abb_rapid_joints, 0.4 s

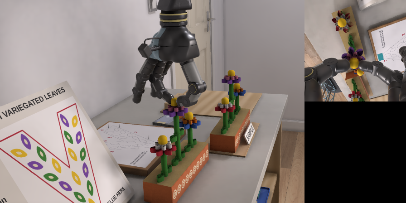R joints -64 48 -12 81 7 51 72, 498 654 194, 5 -2 -100, 94 -34 5, 15, tips 0 -22 158, 30 100 174, 0 16 160, -30 100 173. Torso joints 579. Camera 167 1375 442, 46 -84 -29, -89 -46 -7
MoveAbsJ [-64.4,48.0,-11.6,81.1,7.2,51.2,72.0], vmax, fine, tool0;
g_MoveTo 15.0;
Set_thumb [0.0,-22.3,157.7];
Set_index [30.3,100.0,173.6];
Set_middle [0.0,16.0,160.1];
Set_ring [-30.3,99.9,173.4];
Set_torso [578.5];

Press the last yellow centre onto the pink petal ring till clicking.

MoveAbsJ [-64.4,48.8,-11.4,81.2,7.3,50.3,72.0], vmax, fine, tool0;
g_MoveTo 0.1;
Set_thumb [0.0,-6.2,148.5];
Set_index [30.3,97.5,174.8];
Set_middle [0.0,-10.0,143.1];
Set_ring [-30.3,97.7,174.6];
